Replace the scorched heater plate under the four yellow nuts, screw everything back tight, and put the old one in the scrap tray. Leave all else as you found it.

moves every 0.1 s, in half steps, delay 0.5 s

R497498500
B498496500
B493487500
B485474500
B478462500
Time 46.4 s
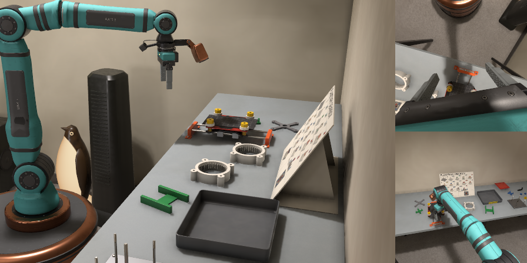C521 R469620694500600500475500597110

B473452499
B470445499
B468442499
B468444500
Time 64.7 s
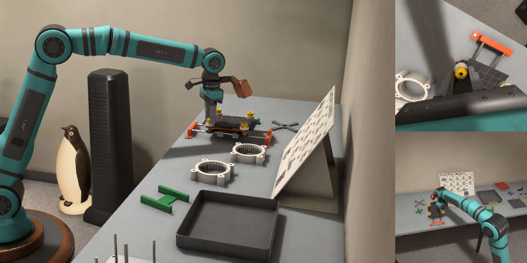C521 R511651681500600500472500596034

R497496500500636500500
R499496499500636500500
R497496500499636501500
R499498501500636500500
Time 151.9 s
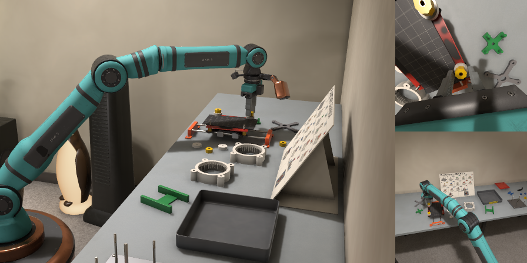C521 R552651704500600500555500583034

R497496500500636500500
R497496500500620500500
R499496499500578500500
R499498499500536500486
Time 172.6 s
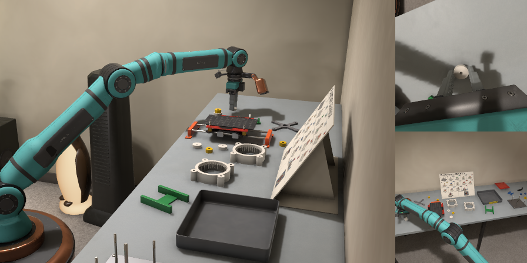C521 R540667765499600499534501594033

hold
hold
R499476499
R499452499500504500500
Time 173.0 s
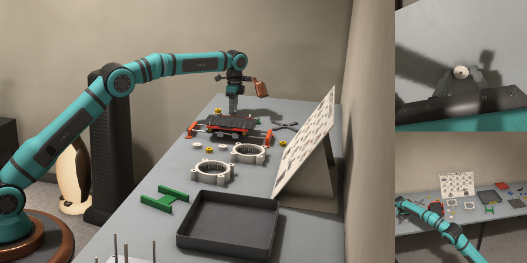C521 R540669765500600500534500594047

R499412499500522500500
R497388494500546500500
R490386478500574500500
R481402453500594500493
R466436415500606500500
R455464386500610500500
R449486365500610500500
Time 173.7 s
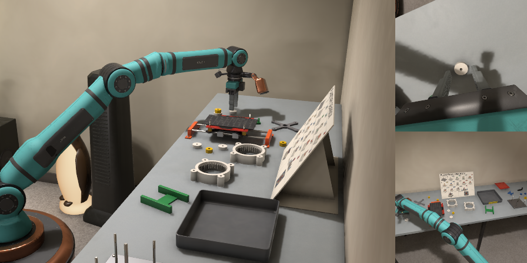C521 R540663765500600500537500593047

R446494360500612500500
R446498360500612500500
R446496360500610500500
R449498365499604501500
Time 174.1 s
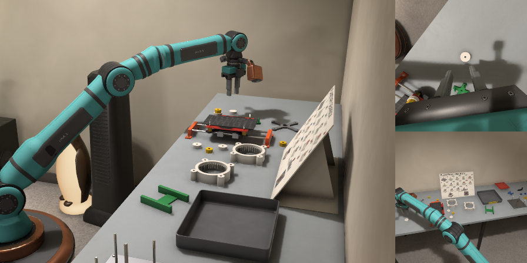C521 R538647759500600500576500565040

R453504379499596501500
R464520411499570501500
R477534445499544501500
R490536475
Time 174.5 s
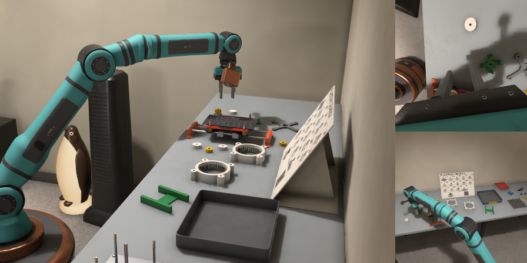C521 R529645736500600501600500504040

R497528492
hold
R499502499500500500471
hold
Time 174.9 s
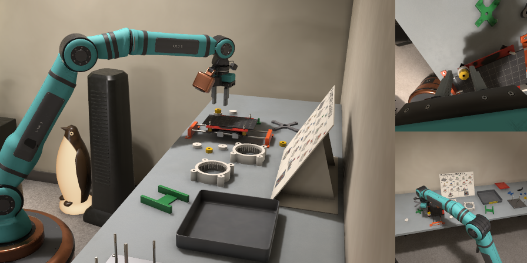C521 R521646715500600501586500449040

hold
hold
hold
hold
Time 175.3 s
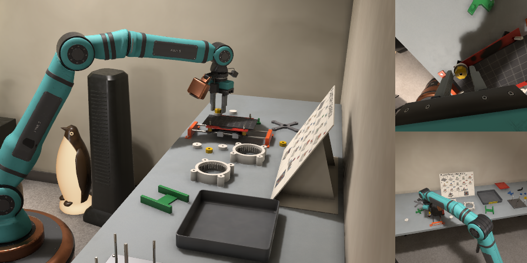C521 R520652712500600500582500442040

R499496499500454500500
R499496499500410500500
R499496499500372500500
R499496499500364500500
R499496499501362499500
R499496499501362499500
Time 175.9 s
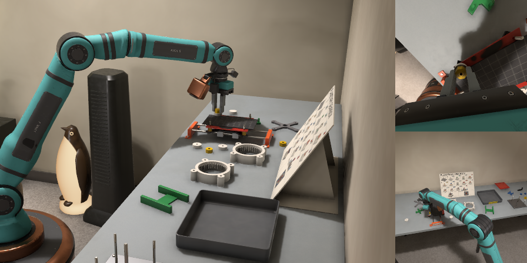C521 R520652712499600500581501442024

R499496499501364499500
R499496499501364499500
R499496499501364499500
R499496499501364499500
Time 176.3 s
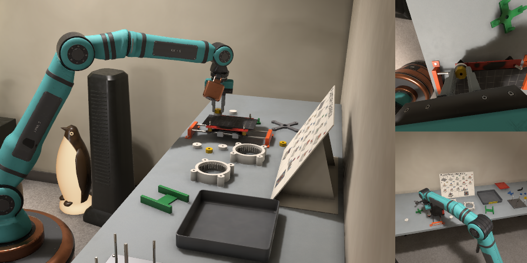C521 R520652712499600500600501498024

R499496499501364499500
R499496499501364499500
R499496499500362500500
R499496499500364500500
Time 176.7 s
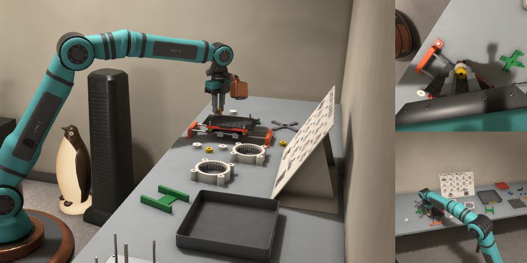C521 R520652712499600500570501571024

R499496499500364500500
R499496499501364501500
R499496499501362501500
R499496499501362501500
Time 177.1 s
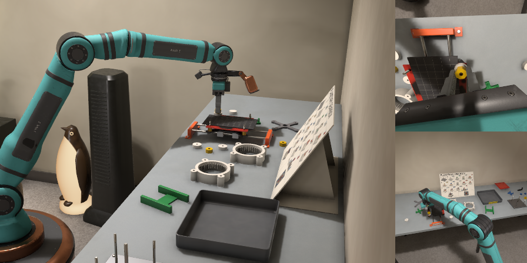C521 R520652712500600499497501600024

R499496499501364501500
R499496499500364500500
R499496499500364500500
R499496499499364501500
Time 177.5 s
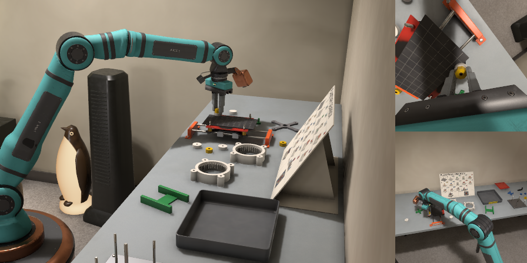C521 R520652712500600499426501567024

R499496499499364501500
R499496499499364501500
R499496499499364501500
R499496499499364501500
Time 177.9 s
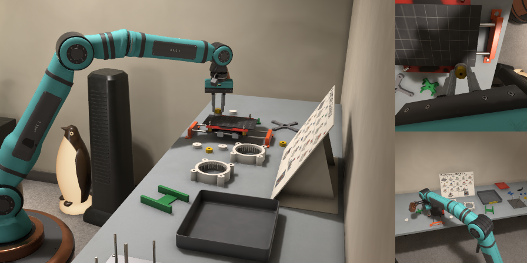C521 R520652712501600500400501493024

R499496499500384500500
R499496499499418499500
R499496499499454499500
R499496499499480499510
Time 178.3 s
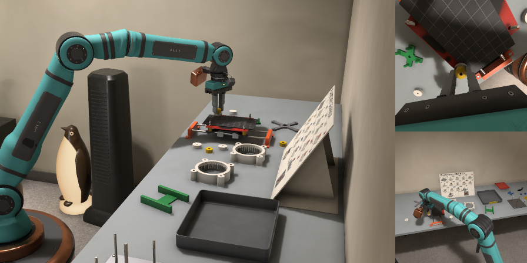C521 R520652712500600500436501423024

hold
hold
hold
hold
